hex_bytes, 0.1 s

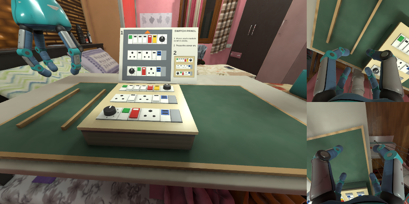R 332 56 133, 0 100 1, -87 1 -50, 91, tips 0 -52 123, 52 0 123, 0 52 123, -52 0 123. L -214 59 266, -2 100 -1, 34 1 94, 55, tips 0 34 123, 34 0 123, 0 -34 123, -34 0 123. Camera 211, 0 50 87, 100 0 0

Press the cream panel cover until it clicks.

done
